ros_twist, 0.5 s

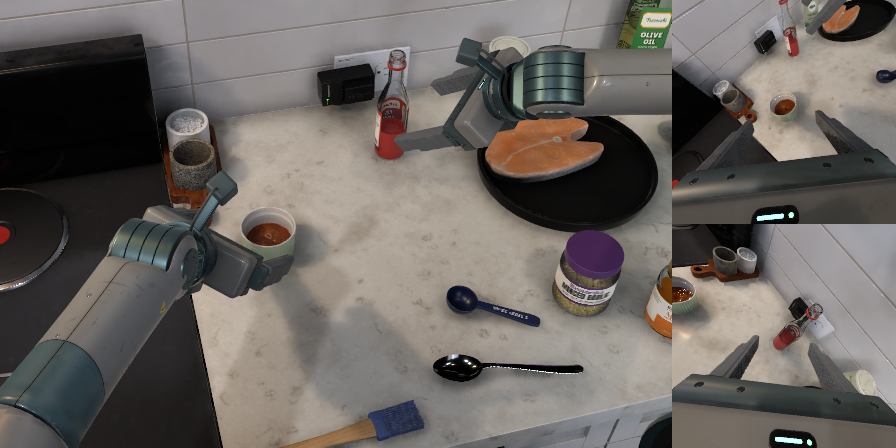R 547 -647 130, 70 -25 -67, -4 -95 31, 92. L 641 -333 109, 15 -73 -67, -99 -6 -16, 115. Camera 174 280 954, 33 -60 -73, -87 -50 2

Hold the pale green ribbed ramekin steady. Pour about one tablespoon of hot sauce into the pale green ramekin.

right_twist: {linear: {x: 0.011, y: -0.036, z: -0.027}, angular: {x: 0.41, y: -0.32, z: -0.38}}
right_gripper: {position: 0.092}
left_twist: {linear: {x: 0.003, y: -0.030, z: -0.047}, angular: {x: -0.21, y: 0.21, z: 0.20}}
left_gripper: {position: 0.115}
